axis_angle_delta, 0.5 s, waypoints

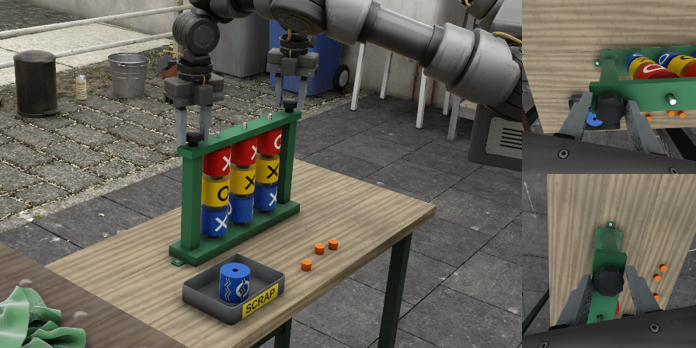R 561 -42 277, 0 0 -100, -100 -9 0, 41. L 656 274 276, 0 0 -100, -54 -84 0, 41. Base. Camera 56 1536 783, 31 -87 -38, -93 -36 6

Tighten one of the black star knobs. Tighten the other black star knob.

right position: 0.0 0.1 0.0; rotation: 0.00 0.00 1.00 63.9
left position: -0.1 0.0 0.0; rotation: 0.00 0.00 1.00 63.8
base: 0.0 0.0 0.0
